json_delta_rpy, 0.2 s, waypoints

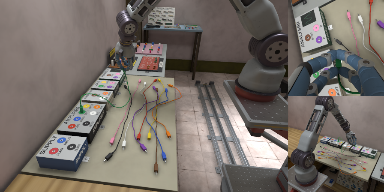R 857 -133 169, 15 -43 -89, -93 25 -28, 0, tips 18 -3 146, 18 6 147, -18 13 146, -18 -3 147. Base. Camera 659 776 514, 9 -86 -49, -99 -11 2

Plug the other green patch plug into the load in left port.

{"arm": {"position": {"x": 11.5, "y": 7.5, "z": 5.8}, "rotation": {"roll": 7.3, "pitch": -2.9, "yaw": -5.9}, "thumb": {"thumb_x": 0.0, "thumb_y": 34.0, "thumb_z": -25.0}, "index": {"index_x": 0.0, "index_y": -48.7, "index_z": -42.7}, "middle": {"middle_x": 0.0, "middle_y": -47.2, "middle_z": -36.1}, "ring": {"ring_x": 0.0, "ring_y": 45.7, "ring_z": -41.8}}, "base": {"forward": 0.0, "left": -0.1, "turn_left": 0.0}}
